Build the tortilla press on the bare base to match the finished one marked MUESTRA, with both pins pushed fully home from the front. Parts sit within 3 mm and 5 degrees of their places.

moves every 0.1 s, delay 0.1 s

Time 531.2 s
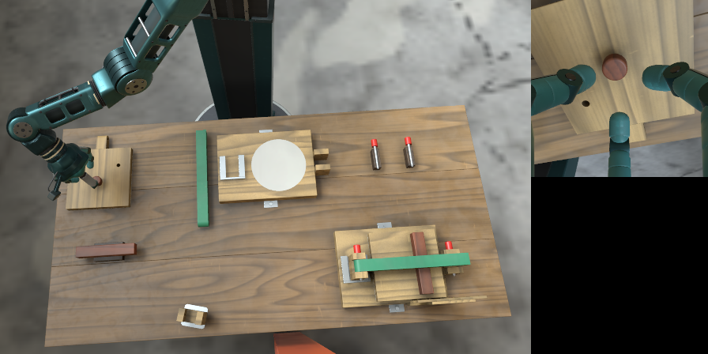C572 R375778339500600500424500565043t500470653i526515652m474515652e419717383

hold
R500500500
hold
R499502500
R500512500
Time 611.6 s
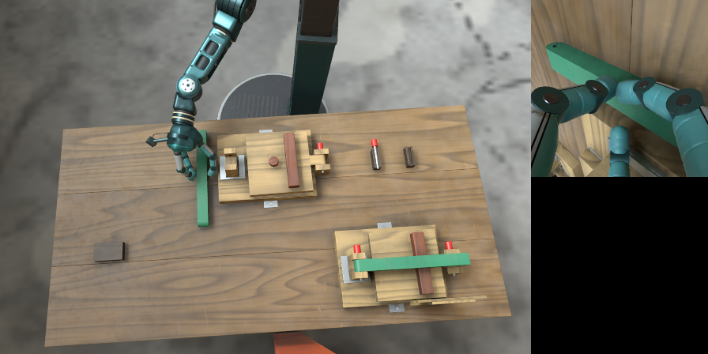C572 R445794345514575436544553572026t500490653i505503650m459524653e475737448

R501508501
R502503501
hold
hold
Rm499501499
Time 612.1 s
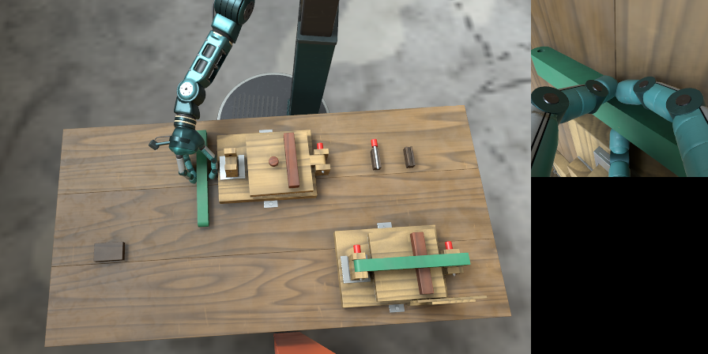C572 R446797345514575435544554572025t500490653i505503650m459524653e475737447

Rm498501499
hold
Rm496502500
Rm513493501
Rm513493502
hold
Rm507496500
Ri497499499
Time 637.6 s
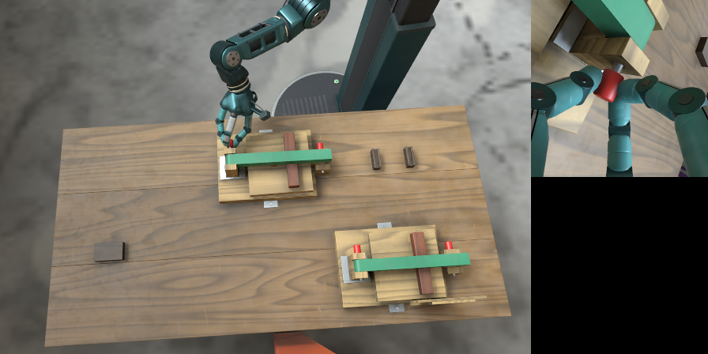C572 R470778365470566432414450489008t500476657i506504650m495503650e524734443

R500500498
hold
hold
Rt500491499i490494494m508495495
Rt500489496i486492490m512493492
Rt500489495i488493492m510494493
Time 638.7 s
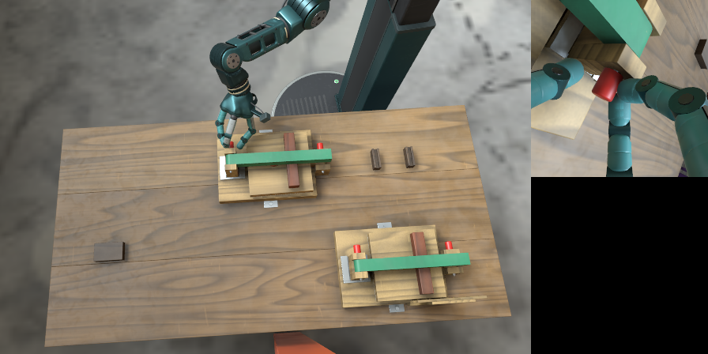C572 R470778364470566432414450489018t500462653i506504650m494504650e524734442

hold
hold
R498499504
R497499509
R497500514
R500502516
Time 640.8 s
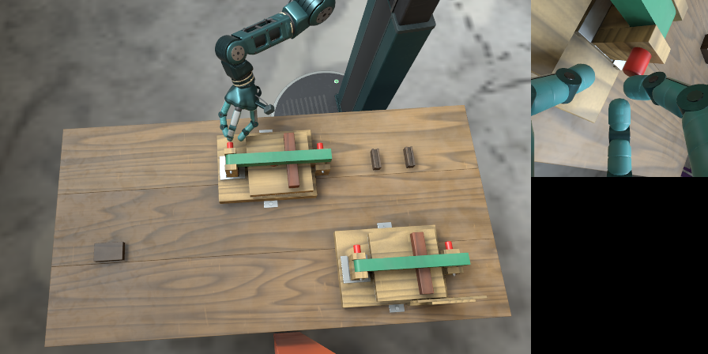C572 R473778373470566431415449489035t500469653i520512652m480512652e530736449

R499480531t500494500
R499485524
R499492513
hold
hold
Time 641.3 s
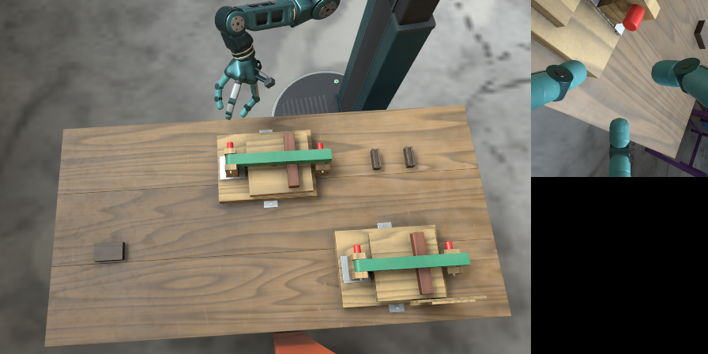C572 R472770386470566431415449489059t500462652i532519653m467519653e532737453

hold
hold
hold
hold
hold
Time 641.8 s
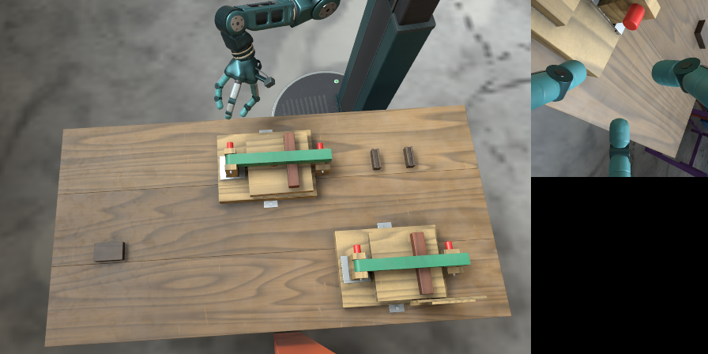C572 R472770385470566431415449489059t500462652i533519653m467519653e532737453

hold
hold
hold
hold
hold
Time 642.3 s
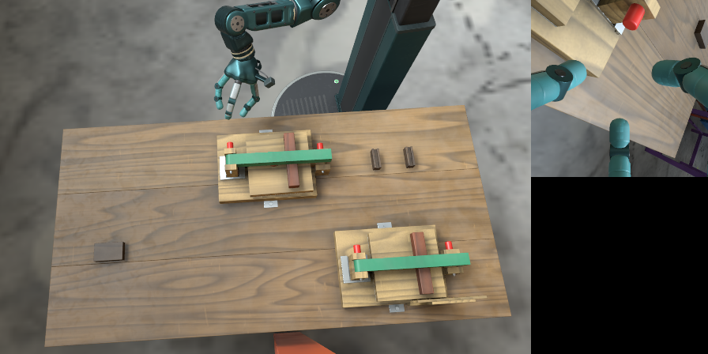C572 R472770385470566431415449489059t500462652i533519653m467519653e532737453

hold
hold
hold
hold
hold
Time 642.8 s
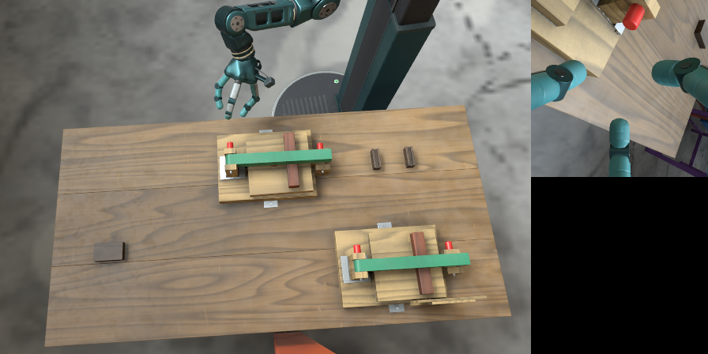C572 R472770385470566431415449489059t500462652i533519653m467519653e532737453

done
